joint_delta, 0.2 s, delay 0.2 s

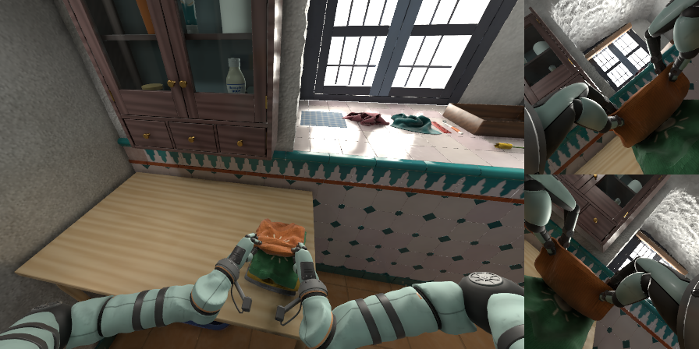R joints 61 33 -101 116 2 -112 151, 435 -20 941, 72 20 -67, 67 8 74, 3, tips 13 28 105, 18 43 106, 3 44 108. L joints 23 46 -61 121 -31 -59 110, 443 93 942, 68 -29 -67, -66 16 -74, 2, tips 14 -29 105, 18 -44 106, 3 -43 106. Torso joints 313. Base. Head 10 33. Camera 112 16 1458, 79 14 -59, 17 -98 -1

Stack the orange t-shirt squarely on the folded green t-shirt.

R491494497492490497504497t504535481i497477488m501483490 L491497497492474505510498t503465482i497525487m501513492 B500500500
